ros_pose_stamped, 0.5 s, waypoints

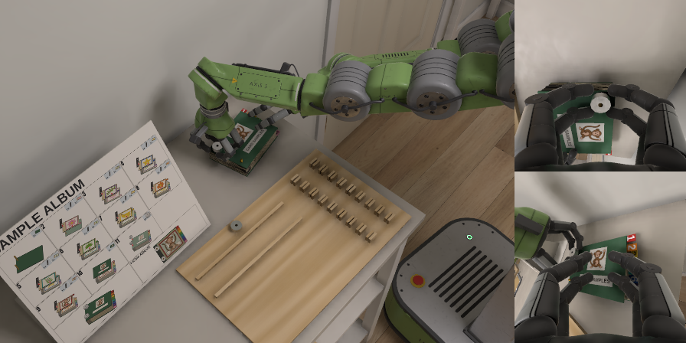R 576 424 72, 44 72 -54, 40 -69 -60, 22, tips 18 -19 147, 18 19 146, -18 19 147, -18 -19 146. L 582 552 38, -1 0 -100, 95 30 -1, 17, tips 19 17 130, 18 -16 130, -18 -16 130, -18 16 131. Base. Camera -231 1064 1236, 47 -37 -80, -63 -78 -1
right_pose: {position: {x: 0.5761, y: 0.4238, z: 0.0716}, orientation: {x: -0.871, y: -0.103, z: -0.297, w: 0.379}}
right_gripper: {position: 0.0221}
right_thumb: {thumb_x: 0.0185, thumb_y: -0.0189, thumb_z: 0.1465}
right_index: {index_x: 0.0184, index_y: 0.0192, index_z: 0.1464}
right_middle: {middle_x: -0.0184, middle_y: 0.0192, middle_z: 0.1468}
right_ring: {ring_x: -0.0184, ring_y: -0.0192, ring_z: 0.1464}
left_pose: {position: {x: 0.5823, y: 0.5518, z: 0.0377}, orientation: {x: -0.590, y: -0.807, z: 0.004, w: 0.002}}
left_gripper: {position: 0.0170}
left_thumb: {thumb_x: 0.0187, thumb_y: 0.0167, thumb_z: 0.1303}
left_index: {index_x: 0.0184, index_y: -0.0163, index_z: 0.1303}
left_middle: {middle_x: -0.0184, middle_y: -0.0159, middle_z: 0.1302}
left_ring: {ring_x: -0.0184, ring_y: 0.0165, ring_z: 0.1308}
base: {forward: 0.0000, left: 0.0000, turn_left: 0.000}

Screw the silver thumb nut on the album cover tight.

right_pose: {position: {x: 0.5745, y: 0.4214, z: 0.0647}, orientation: {x: -0.872, y: -0.103, z: -0.295, w: 0.377}}
right_gripper: {position: 0.0218}
right_thumb: {thumb_x: 0.0185, thumb_y: -0.0186, thumb_z: 0.1465}
right_index: {index_x: 0.0184, index_y: 0.0193, index_z: 0.1464}
right_middle: {middle_x: -0.0184, middle_y: 0.0375, middle_z: 0.1495}
right_ring: {ring_x: -0.0184, ring_y: -0.0193, ring_z: 0.1463}
left_pose: {position: {x: 0.5837, y: 0.5528, z: 0.0362}, orientation: {x: -0.104, y: -0.995, z: 0.001, w: 0.001}}
left_thumb: {thumb_x: 0.0187, thumb_y: 0.0155, thumb_z: 0.1302}
left_index: {index_x: 0.0184, index_y: -0.0158, index_z: 0.1303}
left_middle: {middle_x: -0.0184, middle_y: -0.0159, middle_z: 0.1299}
left_ring: {ring_x: -0.0184, ring_y: 0.0156, ring_z: 0.1300}
base: {forward: -0.0003, left: -0.0001, turn_left: 0.000}
